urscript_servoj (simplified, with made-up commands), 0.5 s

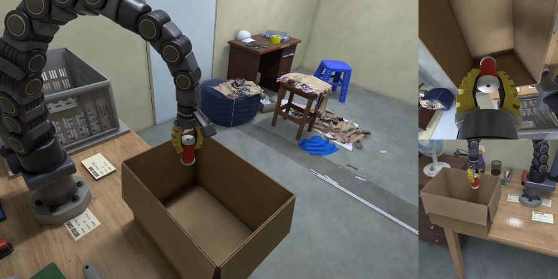R joints 61 8 -12 21 23 24 50, 268 -303 297, 1 1 -100, -94 34 0, 23. Camera -29 -670 671, 57 56 -60, 73 -68 5
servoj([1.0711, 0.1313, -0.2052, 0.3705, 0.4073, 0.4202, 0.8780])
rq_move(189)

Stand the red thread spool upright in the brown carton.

servoj([1.1280, 0.2309, -0.1952, 0.3702, 0.3745, 0.3166, 0.9004])
rq_move(255)
